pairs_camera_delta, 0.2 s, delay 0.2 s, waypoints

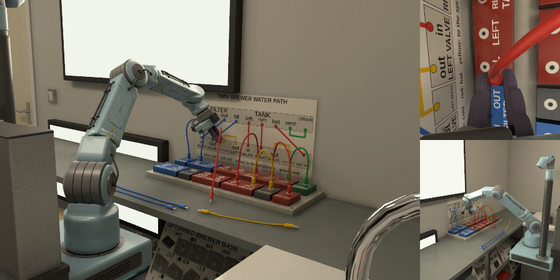R 36 -9 1574, 54 84 5, -47 36 -80, 12. Base. Camera 474, 2 -98 -19

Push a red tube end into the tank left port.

position x=+86 y=+83 z=+21 rotation rx=-12.4 ry=-2.5 rz=+0.3 grip=-12 | base forward=+0 left=+0 turn_left=+0.0
